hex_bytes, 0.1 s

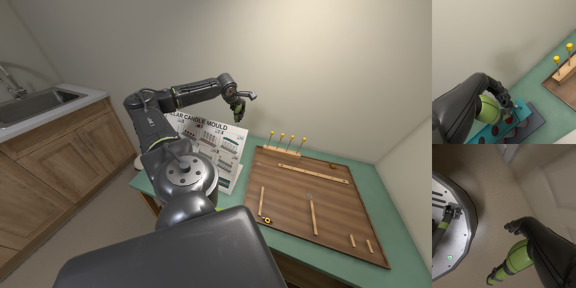R 196 988 -373, -74 67 1, 67 74 -8, 96, tips 15 -12 123, 21 106 124, 4 106 125, -13 107 122, -28 104 102. L 110 387 622, 3 100 0, -53 2 -85, 12, tips 15 -32 124, 23 -60 126, 6 -57 125, -10 -43 56, -22 -42 51. Base. Head 73 42. Camera 1425, 0 67 74, 100 0 0

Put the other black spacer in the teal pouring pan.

80080080080080080000080080080080080080080080080080080080080080080080A7FA81B80780C800FFF800800800800800800800800800800800800800800800800800800800800
